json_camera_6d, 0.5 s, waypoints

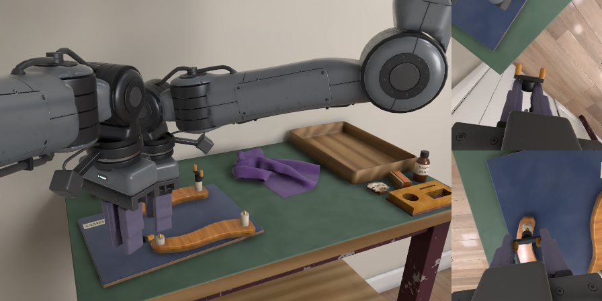R -121 118 718, -1 92 40, -48 -36 80, 39. L -139 123 559, 0 91 41, 84 22 -50, 16. Base. Camera 480, 0 -91 -41
{"right": {"position": [-0.121, 0.118, 0.718], "rotation": [-0.878, 0.179, -0.443, -0.478, -0.356, 0.803], "gripper": 0.039}, "left": {"position": [-0.139, 0.123, 0.559], "rotation": [0.549, -0.338, 0.764, 0.836, 0.223, -0.502], "gripper": 0.016}, "base": [0.000, 0.000, 0.000]}

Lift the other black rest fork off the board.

{"right": {"position": [-0.121, 0.129, 0.723], "rotation": [-0.878, 0.178, -0.443, -0.478, -0.356, 0.803], "gripper": 0.029}, "left": {"position": [-0.139, 0.124, 0.559], "rotation": [0.554, -0.343, 0.758, 0.832, 0.228, -0.505], "gripper": 0.010}, "base": [0.000, 0.000, 0.000]}
